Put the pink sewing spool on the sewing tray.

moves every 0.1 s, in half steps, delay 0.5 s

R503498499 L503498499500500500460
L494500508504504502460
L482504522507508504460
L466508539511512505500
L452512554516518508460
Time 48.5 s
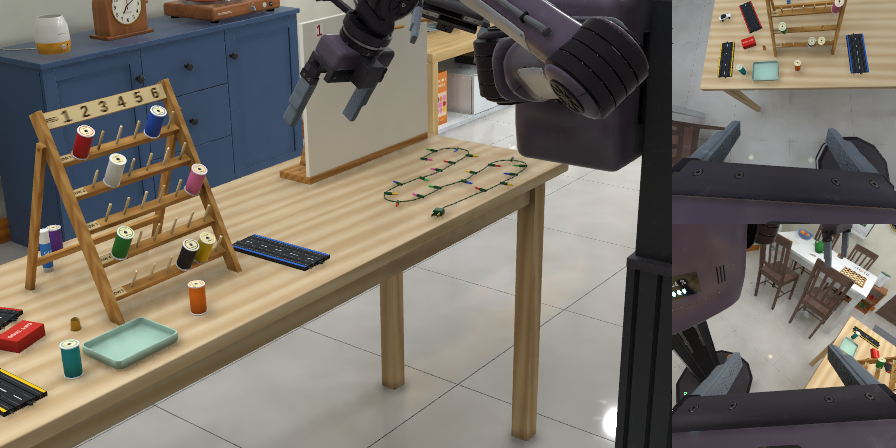C522 R545599703482554418406466498110e630585777 L491602602454585524567515573110e574572540

L442516565520522510460
R503500499 L438518572521522511469
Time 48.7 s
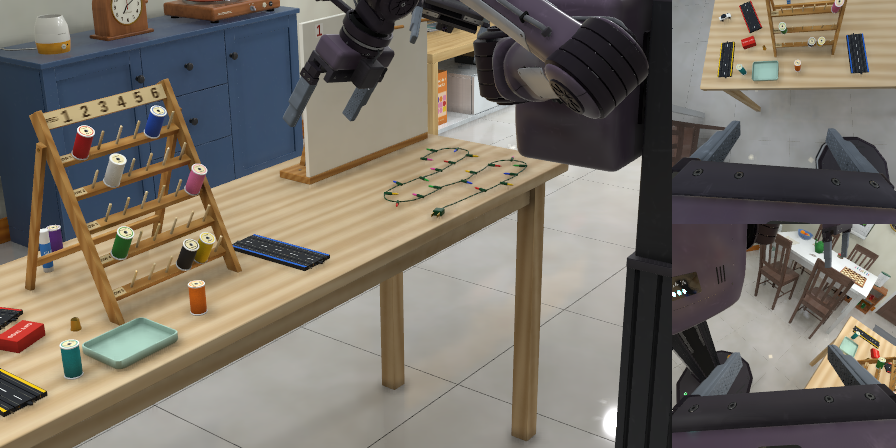C522 R545599703482554418406466498110e630585777 L491602602454585525567515572110e574572540

L440520577519522512500
L444522579516522513500
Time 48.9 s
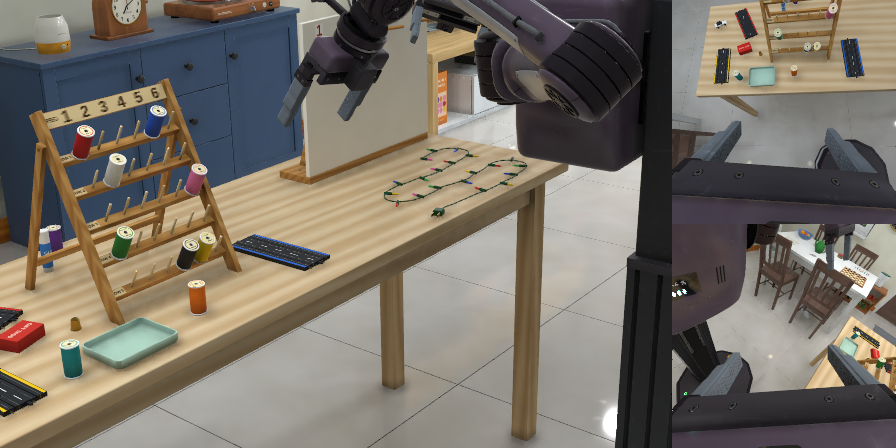C522 R545599703482554418406466498110e630585777 L488602606454584529570514570100e572573539

L447526581514520512500
L450530580512518511500
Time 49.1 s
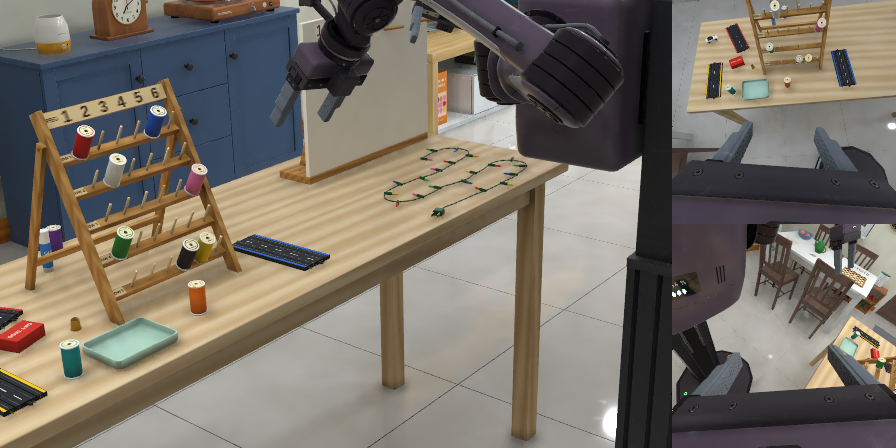C522 R545599703482554418406466498110e630585777 L482604612454580538575511565071e567575538

L453534579509518509500
L454536580504516509500
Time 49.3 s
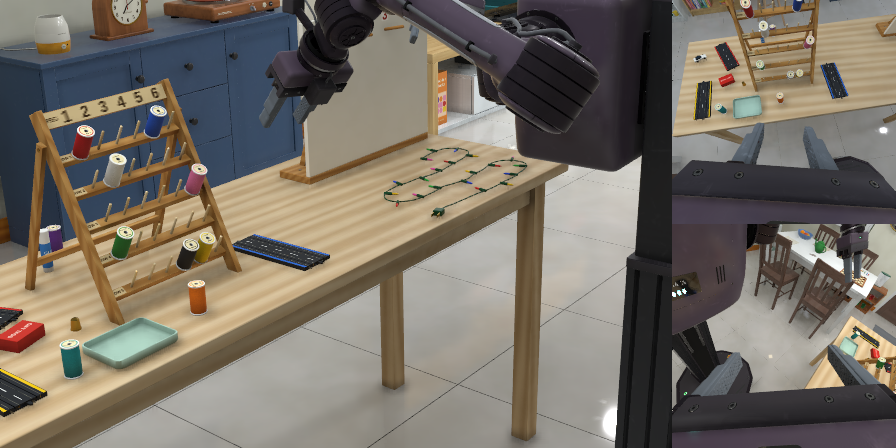C522 R545599703482555418406466498110e630585777 L475607621455575548580509560048e560576538

L457540579500516509500
L459542580500514509500
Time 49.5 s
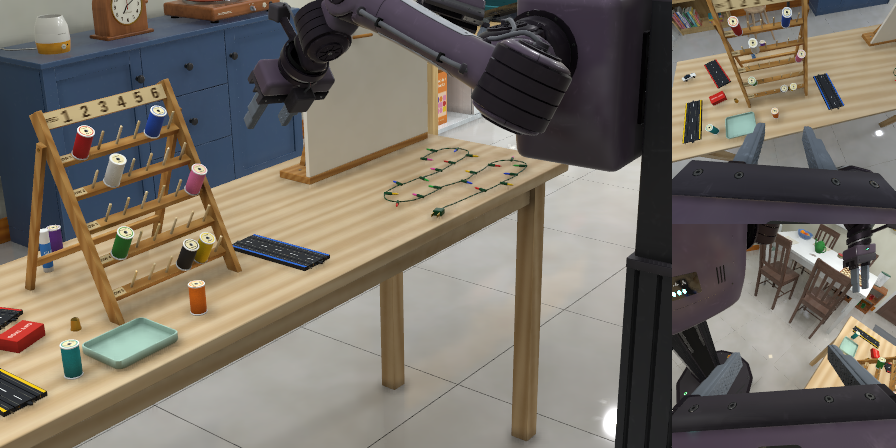C522 R545599703482555418406466498110e630585777 L468610629456570556584510553048e553577538

L462542579500512509500
L464544578498512508500
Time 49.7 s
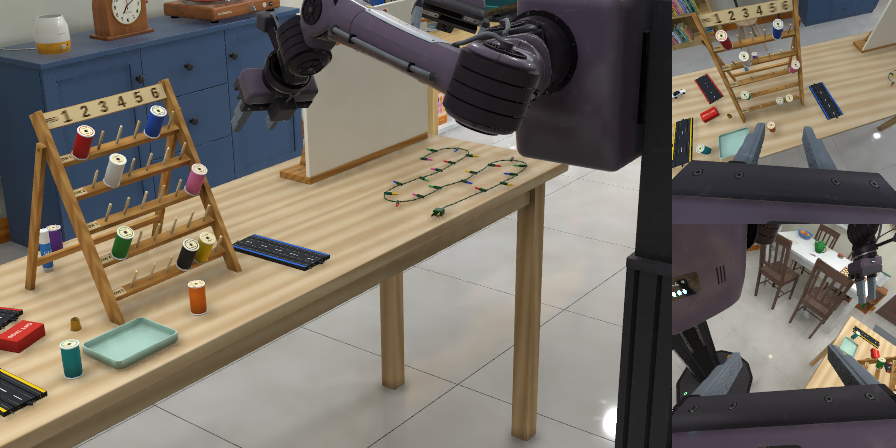C522 R545599703482555418406466498110e630585777 L463613638458567562587510548048e544577540

L464544578499512511500
L465546581499510511500
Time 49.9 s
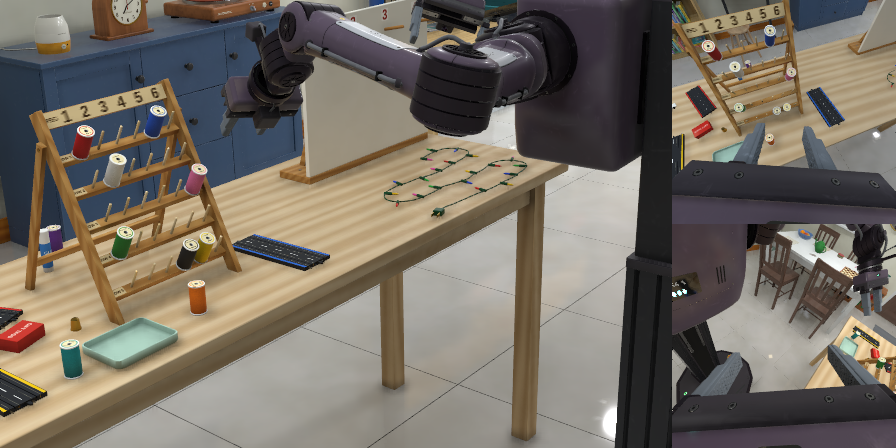C522 R545599703482555418406466498110e630585777 L457618647460565565590513542048e535578543

L465546581499508511500
L466546579498508513500e444536566
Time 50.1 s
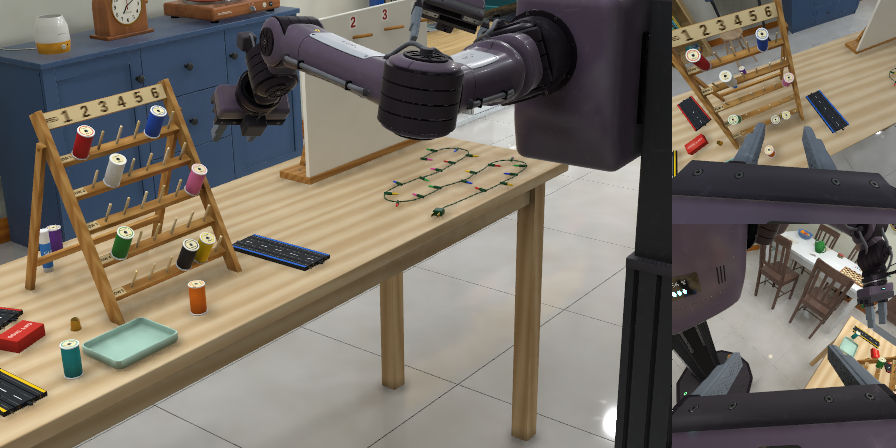C522 R545599703482555418406466498110e630585777 L452623656462564567591515537048e525580547

L469544574500508513500e452528563
L471540569501508512500e460528560
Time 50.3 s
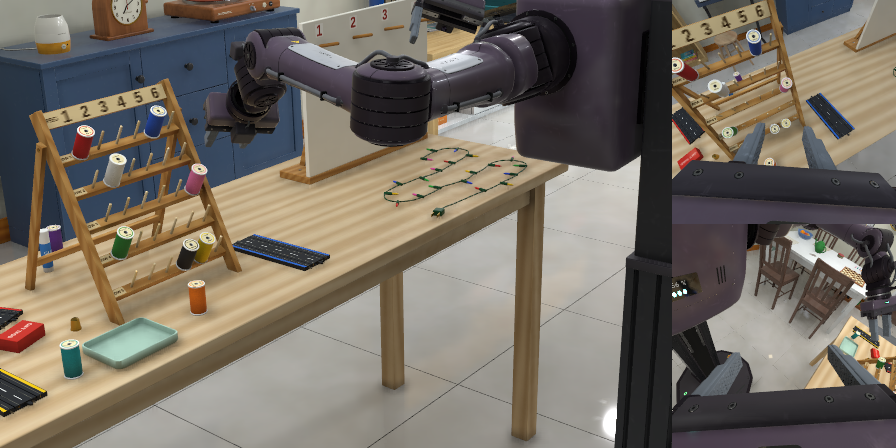C522 R545599703482555418406466498110e630585777 L448628665463563568593518533048e516583552

L476532555500506509500
L484522539501504507500
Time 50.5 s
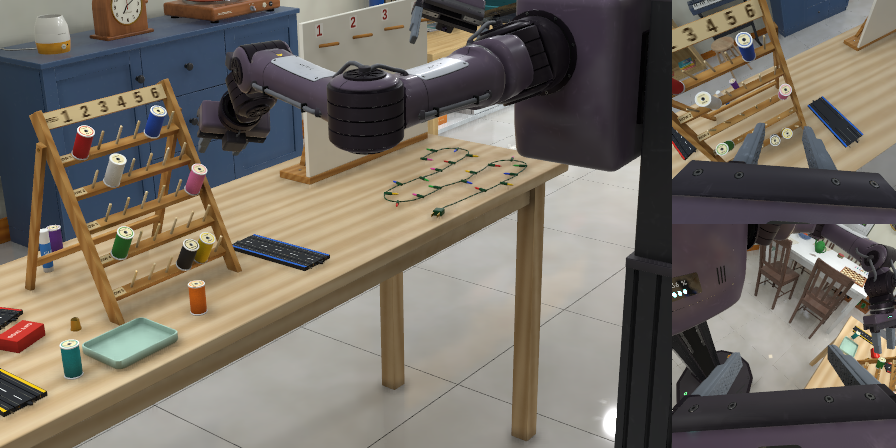C522 R545599703482555418406466498110e630585777 L444633674464562569593522529048e509588559

L492512520499502506500
L499502506
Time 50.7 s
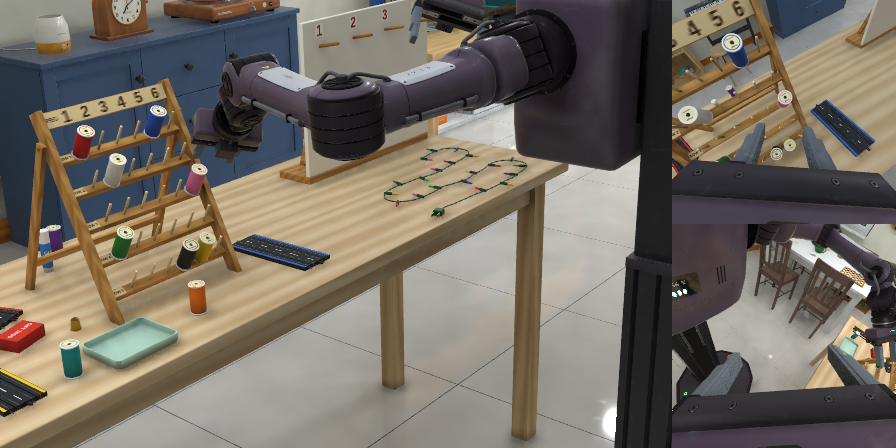C522 R545599703482555418406466498110e630585777 L440639683463561570593526526048e503592566

L502498501
hold
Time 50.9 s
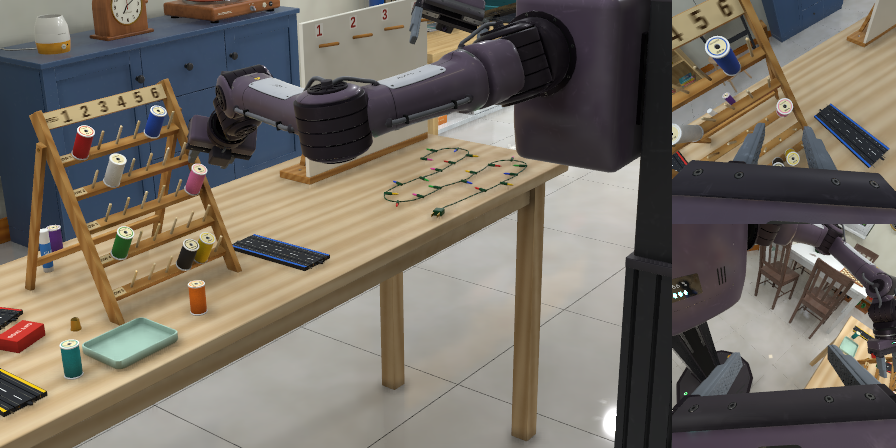C522 R545599703482555418406466498110e630585777 L436643690463560571593529523048e498594572

hold
hold
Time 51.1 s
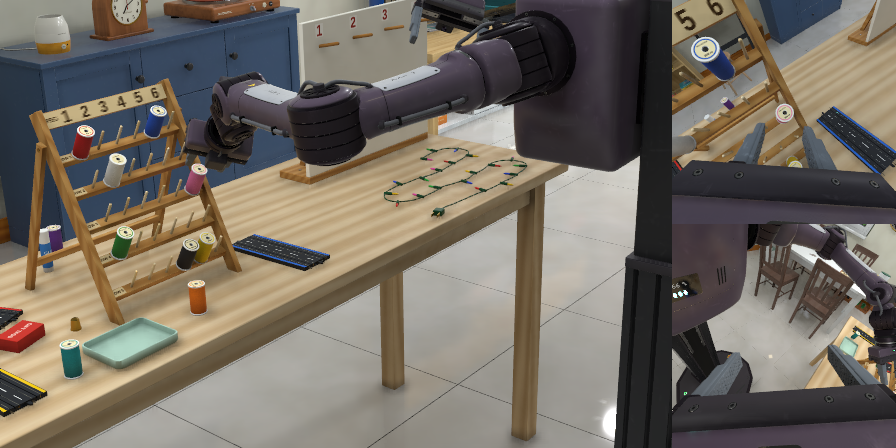C522 R545599703482555418406466498110e630585777 L435646694463559572592531522048e496596576

hold
L504496500
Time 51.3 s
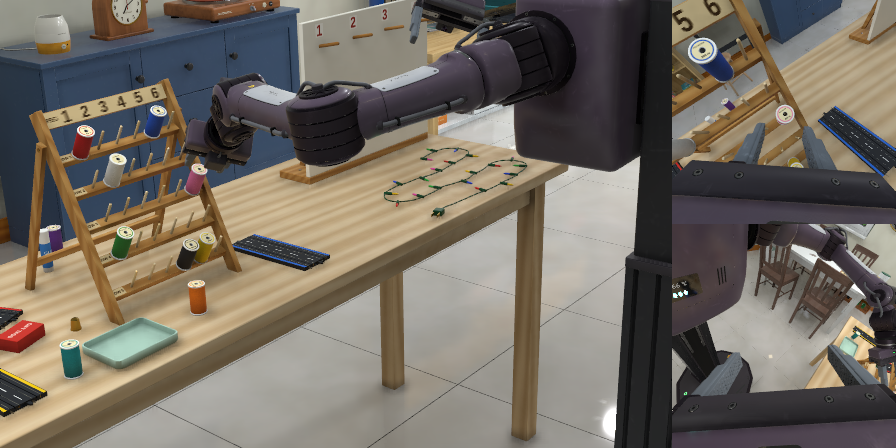C522 R545599703482555418406466498110e630585777 L434646694462559572592532522048e496597577

hold
hold
hold
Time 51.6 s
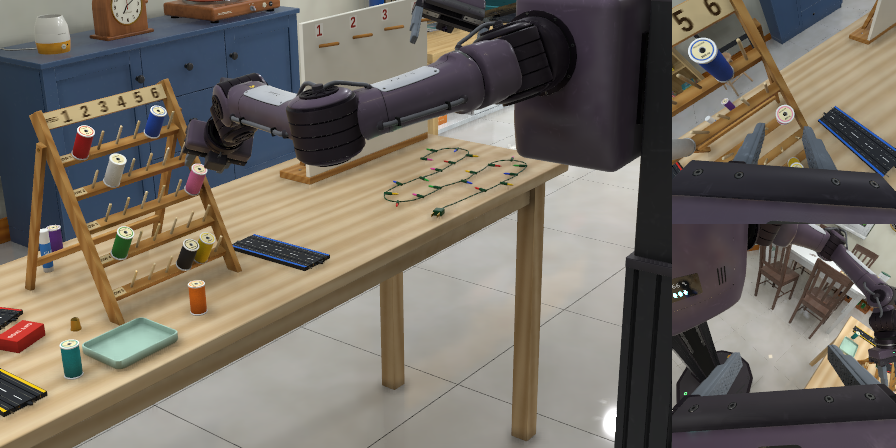C522 R545599703482555418406466498110e630585777 L434646694462559572592532522048e496597577

L497506510
L491516522
L487526534
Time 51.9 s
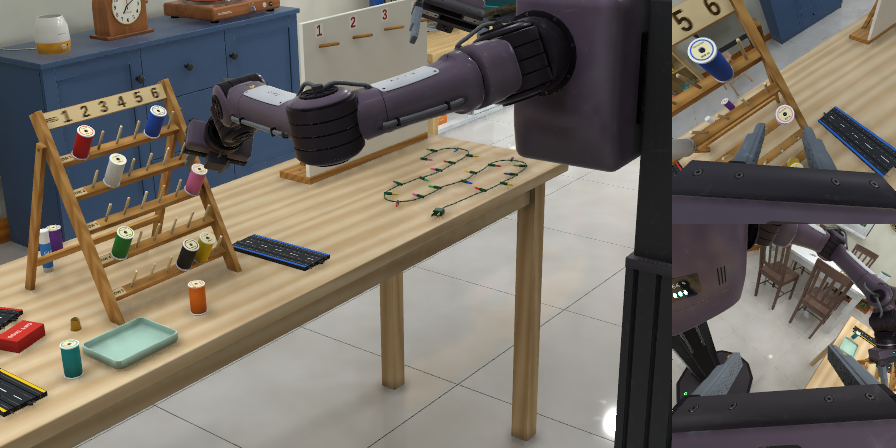C522 R545599703482555418406466498110e630585777 L434646694462559572592532522048e496597577

L482528540503500499500
L483528538
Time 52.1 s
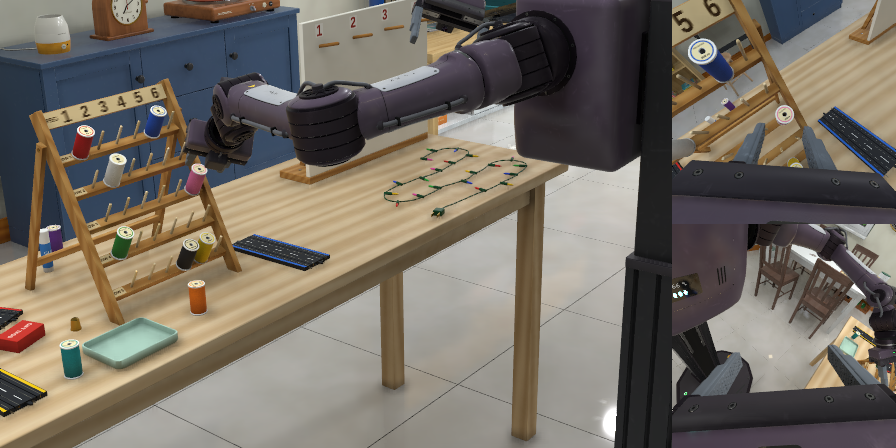C522 R545599703482555418406466498110e630585777 L435646694462559572592532522048e496597577

L485528533
L489520526499498502500
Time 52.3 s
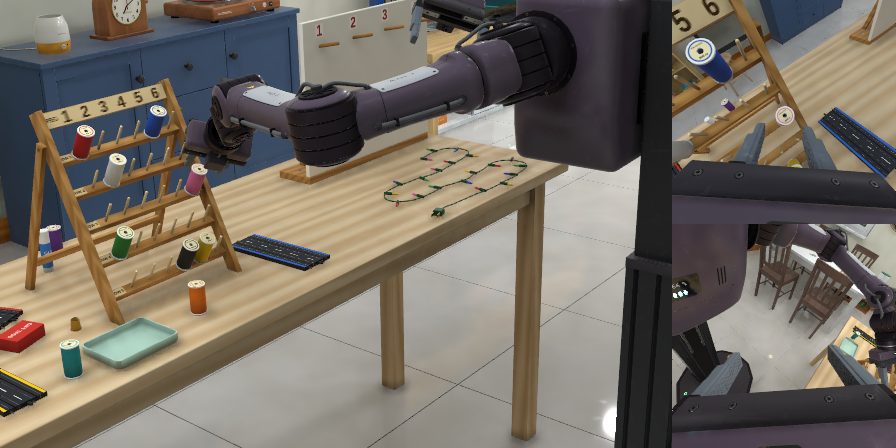C522 R545599703482555418406466498110e630585777 L434647696462559572592532522048e495597578

L493514519
hold
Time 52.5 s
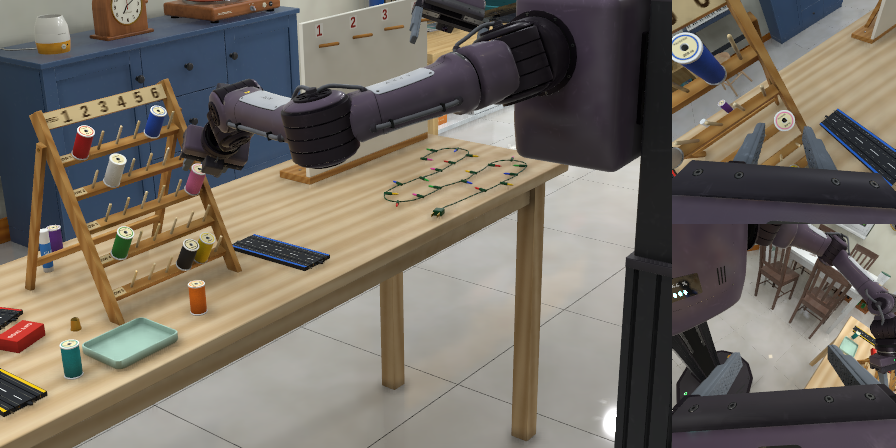C522 R545599703482555418406466498110e630585777 L432650700463559572592532522048e494599582

L502500501
hold
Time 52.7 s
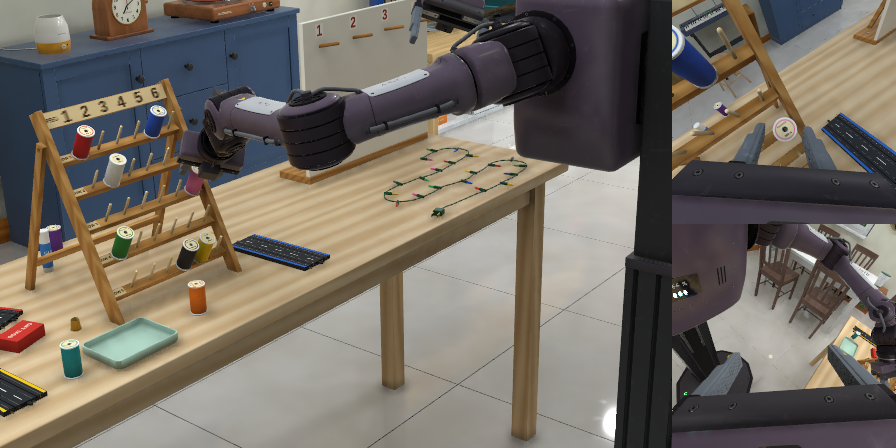C522 R545599703482555418406466498110e630585777 L429654704463558572592531522048e492601587

hold
hold
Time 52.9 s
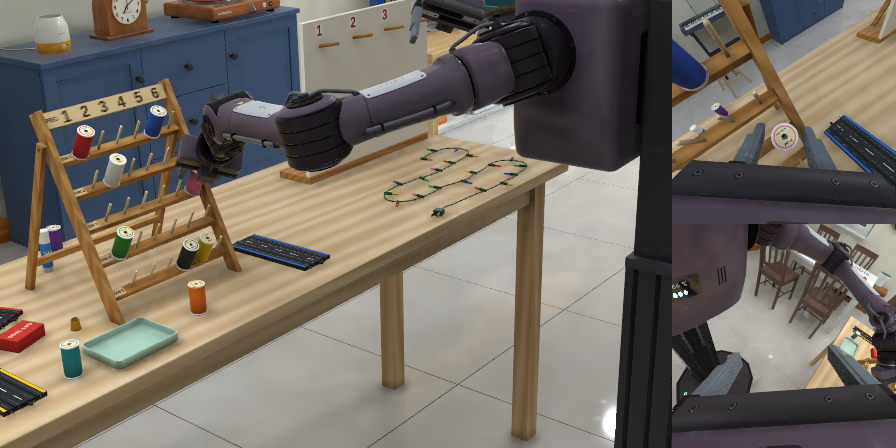C522 R545599703482555418406466498110e630585777 L428656707462558572592532523048e491603590

L503498499500500500460
L503498499500500500460
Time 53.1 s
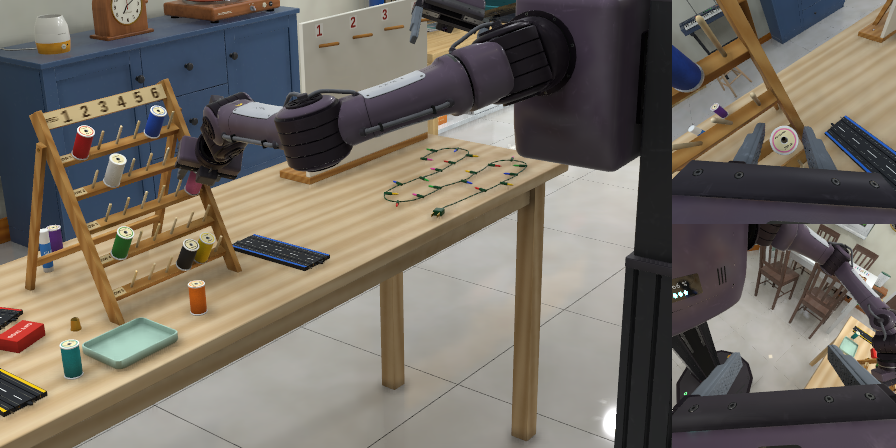C522 R545599703482555418406466498110e630585777 L428657708462558572592532523048e491603592

L503498499500500500460
L503498499500500500460
L503498499500500500470
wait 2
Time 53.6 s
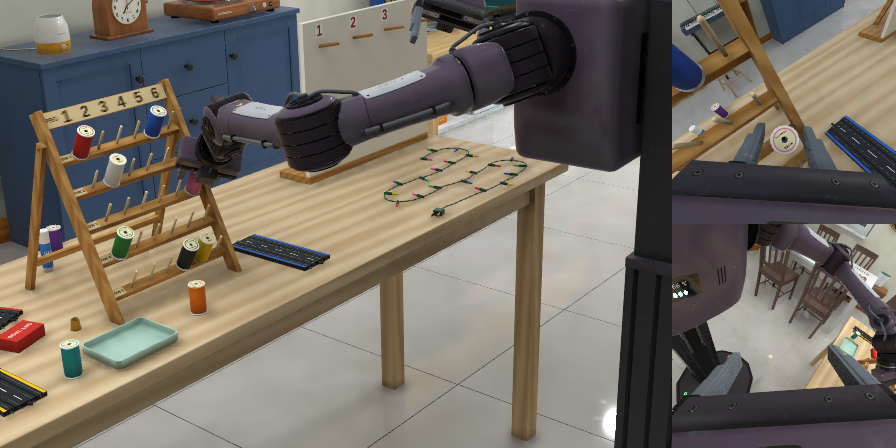C522 R545599703482554418406466498110e630585777 L428657708462558572592532523048e491603592

hold
hold
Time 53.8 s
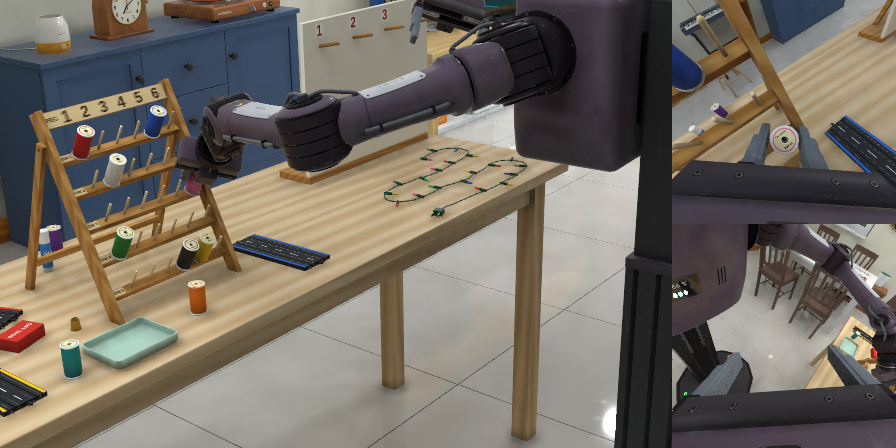C522 R545599703482554418406466498110e630585777 L428657708462558572592532523030e491603592

hold
L506486496
L514474491
L519462485
L523454482
L523452482
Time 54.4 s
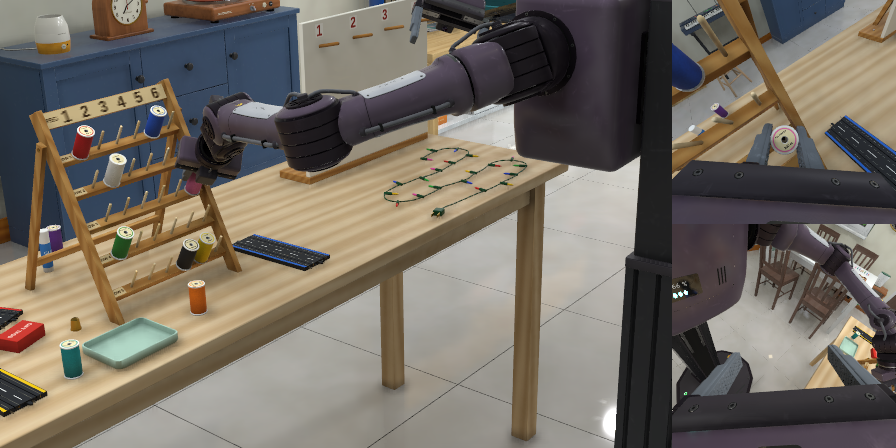C522 R545599703482554418406466498110e630585777 L428657708462558572592532523029e491603592

L519460485
L511478492
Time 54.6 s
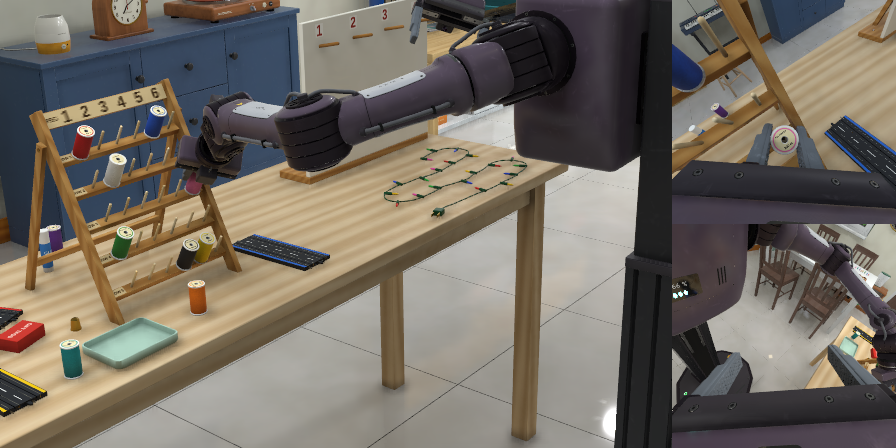C522 R545599703482554418406466498110e630585777 L428656707462558572592532523029e491603591

hold
hold
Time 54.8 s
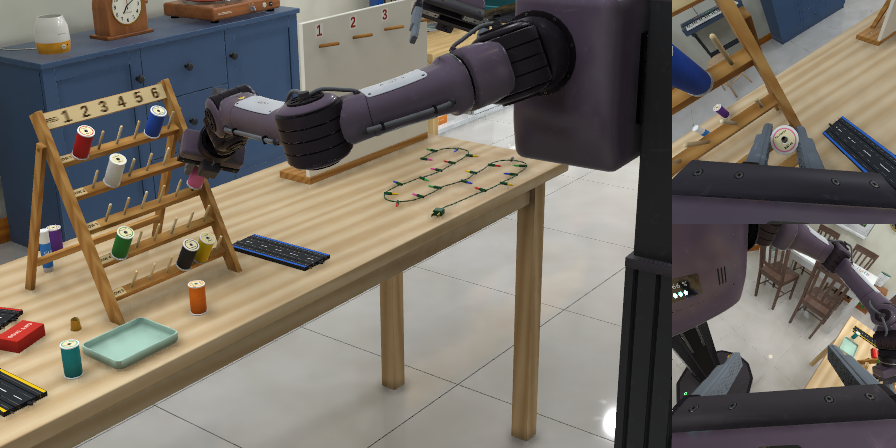C522 R545599703482554418406466498110e630585777 L430652706462558572592532523029e491602589

hold
L500500478501498498500
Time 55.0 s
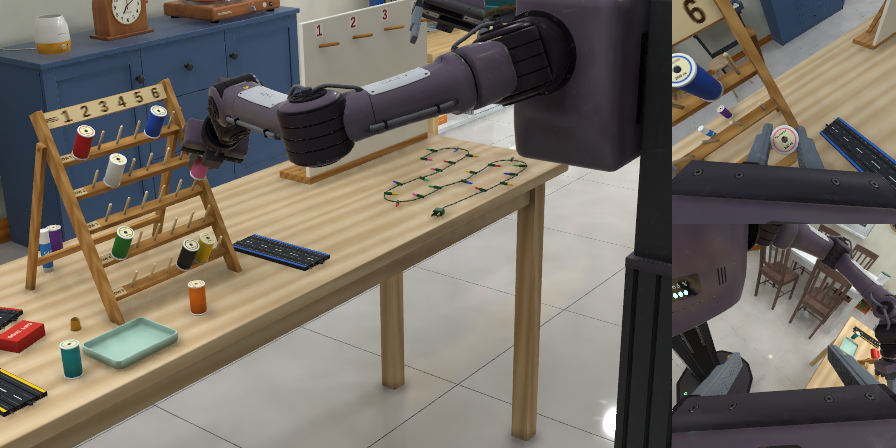C522 R545599703482554418406466498110e630585777 L432647704462558572592532523029e492600586

L497506453501492494500
L491512430500488491500
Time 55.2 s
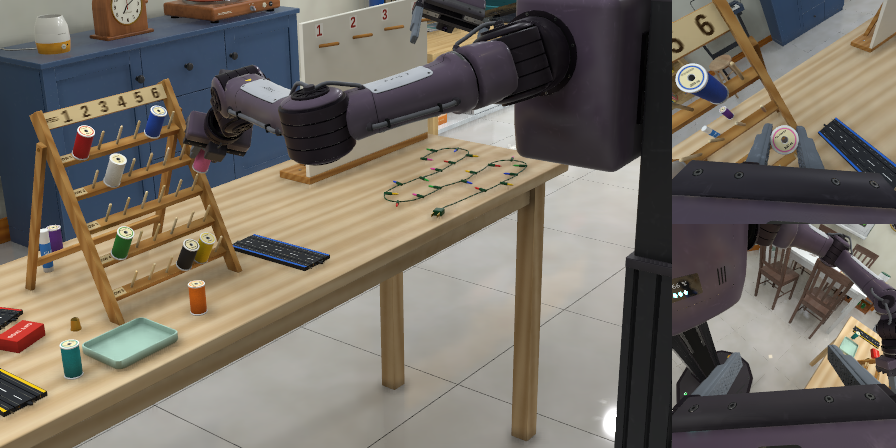C522 R545599703482554418406466498110e630585777 L433644703462558572592532523029e492599584

L488518413499484488500
L485520402502482487500
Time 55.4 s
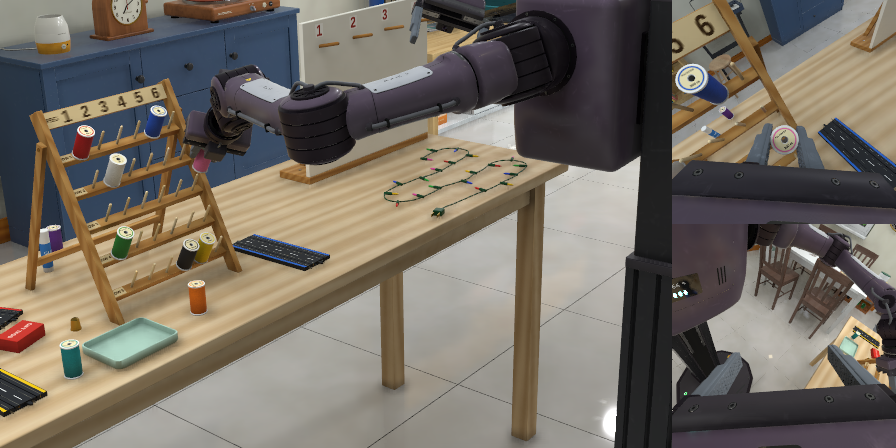C522 R545599703482554418406466498110e630585777 L433644703462558572592532523029e492599585

L481524400503480486500
L476528402503478486500
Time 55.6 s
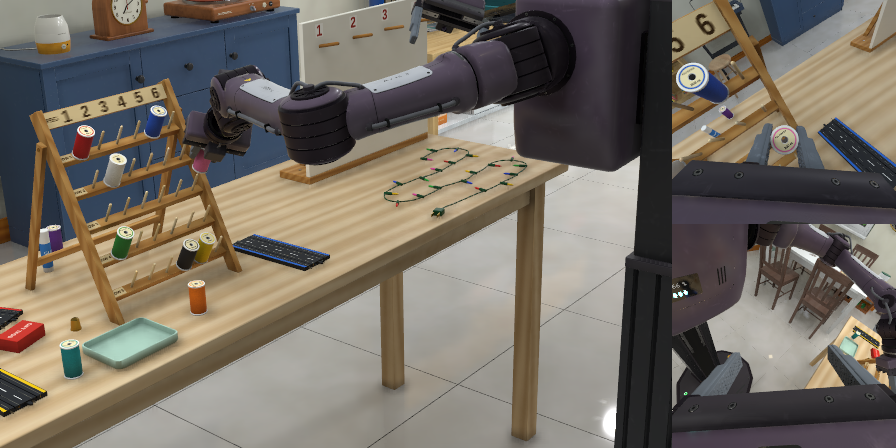C522 R545599703482554418406466498110e630585777 L433644701462559572592531523029e493598583

L472532405504478488500
L467538407503476490500
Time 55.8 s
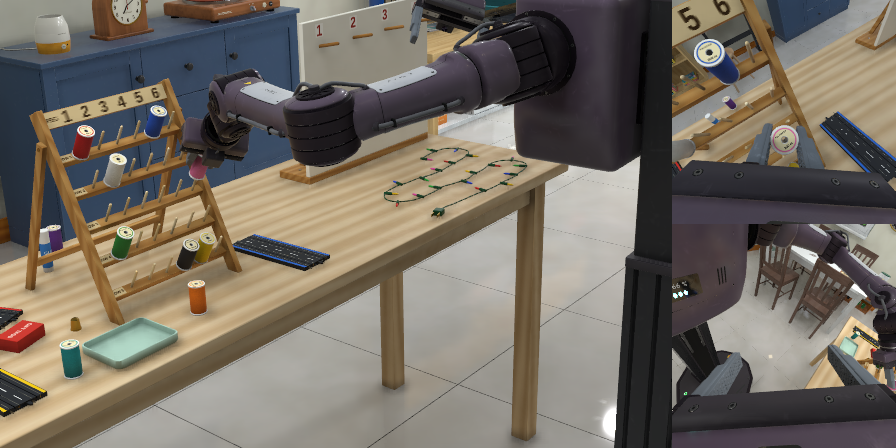C522 R545599703482554418406466498110e630585777 L432646694461560570592528528029e495598579

L461542410504476488500
L459546414500474487500
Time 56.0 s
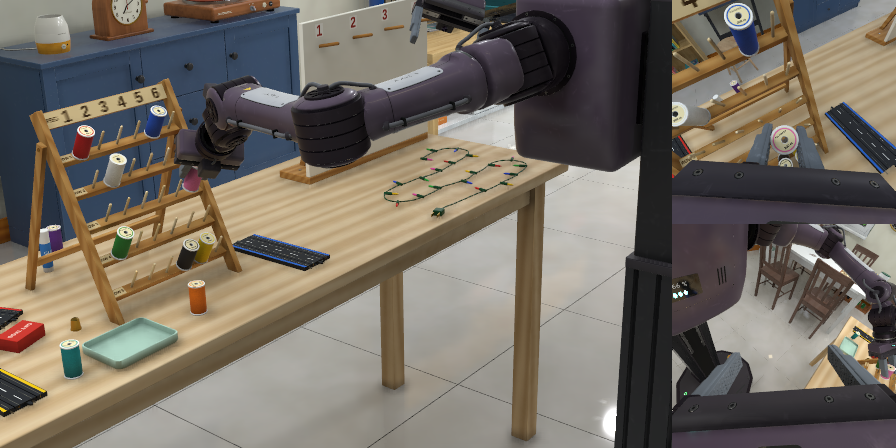C522 R545599703482554418406466498110e630585777 L430648683459561567591523534029e498596572

L458550415497472485500
L462554422493474483500
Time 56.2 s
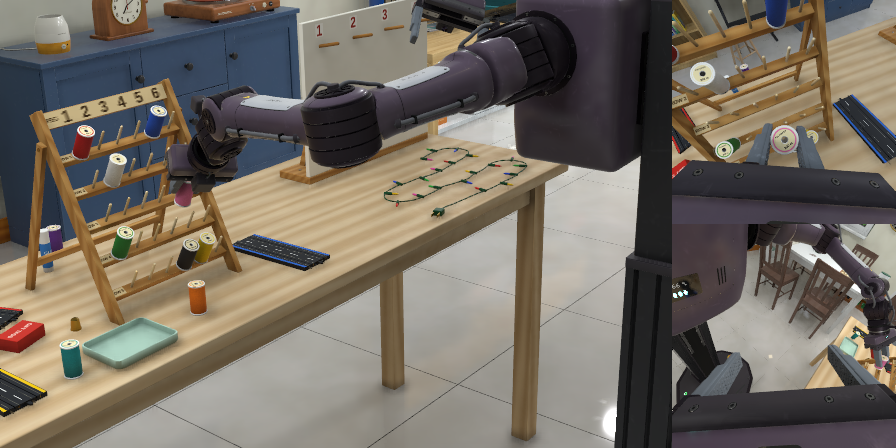C522 R545599703482555418406466498110e630585777 L427651672457563565589518542029e502594567

L467554429490474479500
L473556434487474477500
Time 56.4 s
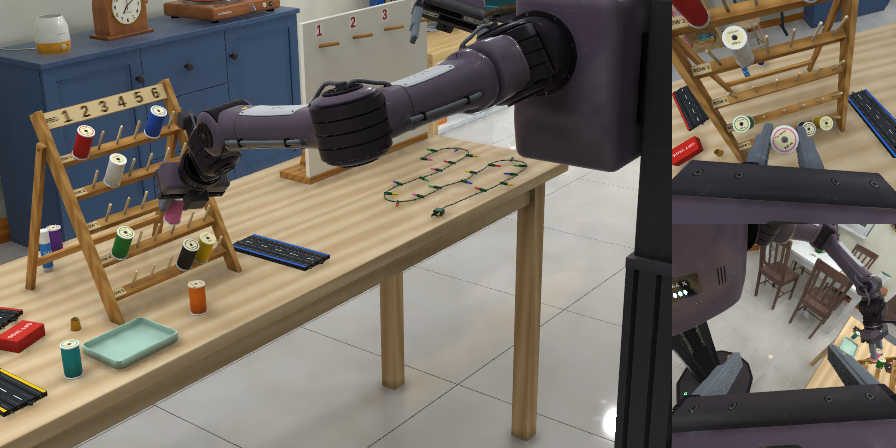C522 R545599703482555418406466498110e630585777 L424655664455564562586514548029e504593564

L478554442486476479500e475516535
L484554452486478479500e472516542
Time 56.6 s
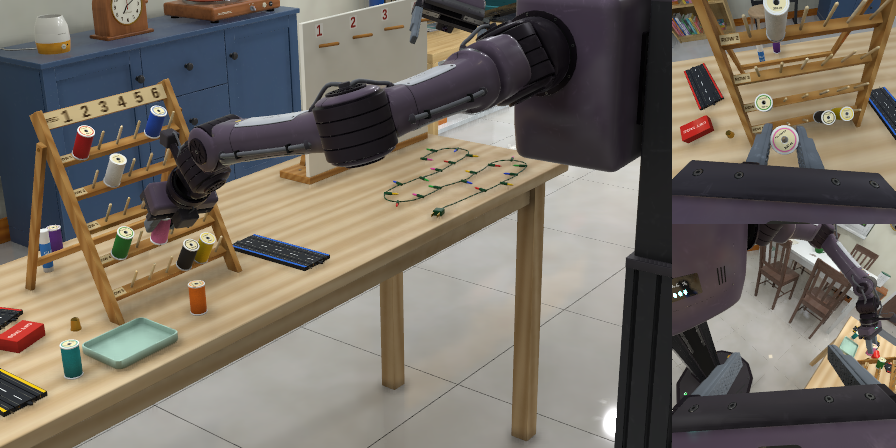C522 R545599703482555418406466498110e630585777 L418661652451566557581509559029e505593562

L488548462487482482500
L493538474489486486500
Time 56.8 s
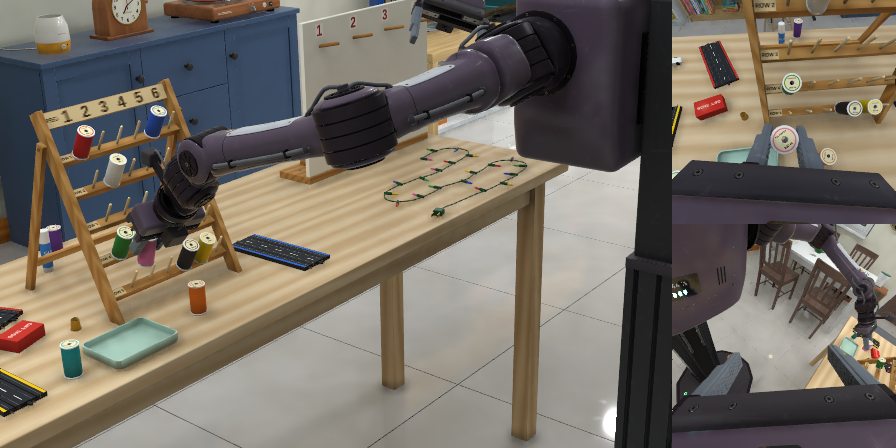C522 R545599703482555418406466498110e630585777 L413667643451571551575505566029e505594563

L498524483492490489500
L502510492
